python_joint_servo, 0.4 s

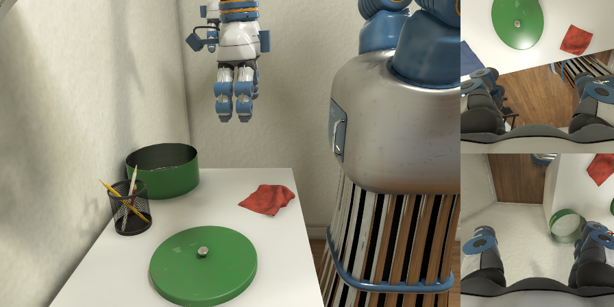R joints -9 32 0 97 -24 57 -67, 494 -138 361, 0 0 -100, 0 100 0, 115, tips 0 -72 116, 15 70 117, -15 70 117. L joints 9 22 -9 113 -23 44 79, 408 318 304, -3 -1 -100, -19 -98 1, 104, tips 0 65 116, 15 -62 118, -15 -62 118. Torso joints 328. Camera 386 840 424, 9 -92 -39, -100 -8 -4
right.servo_j([-0.159, 0.562, 0.002, 1.687, -0.417, 0.993, -1.162])
right.gripper.move(0.115)
right.move_thumb(0.000, -0.072, 0.116)
right.move_index(0.015, 0.070, 0.117)
right.move_middle(-0.015, 0.070, 0.117)
left.servo_j([0.154, 0.385, -0.164, 1.964, -0.405, 0.766, 1.372])
left.gripper.move(0.104)
left.move_thumb(0.000, 0.065, 0.116)
left.move_index(0.015, -0.062, 0.118)
left.move_middle(-0.015, -0.062, 0.118)
torso.move(0.328)

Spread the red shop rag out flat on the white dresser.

right.servo_j([-0.159, 0.562, 0.002, 1.686, -0.417, 0.994, -1.162])
left.servo_j([0.142, 0.534, -0.104, 2.027, -0.482, 0.649, 1.200])
left.gripper.move(0.073)
left.move_thumb(0.000, 0.047, 0.115)
left.move_index(0.015, -0.045, 0.117)
left.move_middle(-0.015, -0.045, 0.117)
